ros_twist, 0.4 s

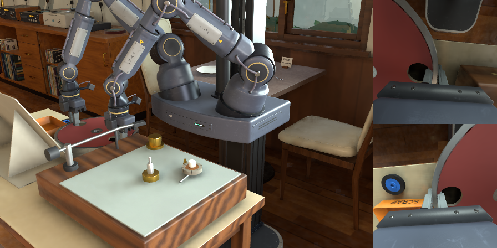R 367 -417 19, 0 0 -100, 0 100 0, 11. L 365 -130 18, -1 0 -100, 0 100 0, 11. Base. Camera 1108 873 593, -68 -64 -37, -68 74 -3

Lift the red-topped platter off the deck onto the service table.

right_twist: {linear: {x: 0.000, y: 0.000, z: 0.000}, angular: {x: 0.00, y: 0.00, z: 0.00}}
right_gripper: {position: 0.036}
left_twist: {linear: {x: 0.000, y: 0.000, z: 0.000}, angular: {x: 0.00, y: 0.00, z: 0.00}}
left_gripper: {position: 0.036}
cmd_vel: {linear: {x: 0.000, y: 0.000}, angular: {z: 0.000}}
